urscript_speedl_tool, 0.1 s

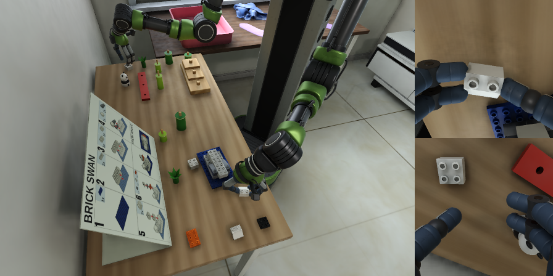R -395 631 1045, 0 100 0, 79 0 -61, 43, tips 0 -31 145, 12 30 147, -12 30 147. L 133 684 352, 2 100 0, -100 2 -5, 25, tips 0 21 128, 12 -22 131, -12 -21 130. Base. Camera 1464, 2 76 65, 100 -2 0

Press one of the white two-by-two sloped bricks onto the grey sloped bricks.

speedl(in_tool([-0.001, 0.004, -0.002, 0.00, 0.00, 0.00]), a=5) # right
rq_move(167) # right
set_thumb([0.000, 0.000, 0.000]) # right
set_index([0.000, 0.000, 0.000]) # right
set_middle([0.000, 0.000, 0.000]) # right
speedl(in_tool([-0.118, 0.096, -0.144, 0.00, -0.04, -0.55]), a=5) # left
rq_move(233) # left
set_thumb([0.000, 0.000, 0.000]) # left
set_index([0.000, 0.000, 0.000]) # left
set_middle([0.000, 0.000, 0.000]) # left
set_base([0.000, 0.000, 0.00])
